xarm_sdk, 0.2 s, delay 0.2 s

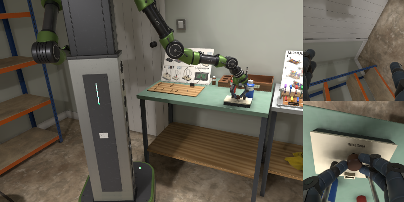R 149 -801 801, 18 -2 -98, 19 98 2, 17, tips 0 -18 145, 12 17 146, -12 16 146. L 315 221 960, 87 0 -50, -50 0 -87, 126, tips 0 75 145, 12 -74 147, -12 -74 147. Base. Camera -1282 -335 1367, 93 6 -37, 4 -100 -6
right.set_servo_cartesian([148.8, -800.8, 801.1, 179.1, 10.4, 168.6])
right.set_gripper_position(115)
right.move_thumb(0.0, -17.7, 144.6)
right.move_index(11.5, 16.7, 145.7)
right.move_middle(-11.5, 16.1, 146.2)
left.set_servo_cartesian([315.4, 221.5, 959.6, -120.0, 0.0, -90.1])
left.set_gripper_position(850)
left.move_thumb(0.0, 75.1, 145.5)
left.move_index(11.5, -74.0, 146.6)
left.move_middle(-11.5, -74.0, 146.6)
base.move(0.0, 0.0, 0.0)

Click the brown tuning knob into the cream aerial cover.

right.set_servo_cartesian([148.2, -801.9, 792.4, 179.1, 10.4, 168.6])
right.set_gripper_position(12)
right.move_thumb(0.0, 6.9, 133.0)
right.move_index(11.5, -6.3, 134.7)
right.move_middle(-11.5, -6.3, 135.8)
left.set_servo_cartesian([315.3, 221.7, 959.6, -120.0, 0.0, -90.1])
left.move_thumb(0.0, 75.2, 145.4)
left.move_index(11.5, -74.1, 146.5)
left.move_middle(-11.5, -74.1, 146.5)
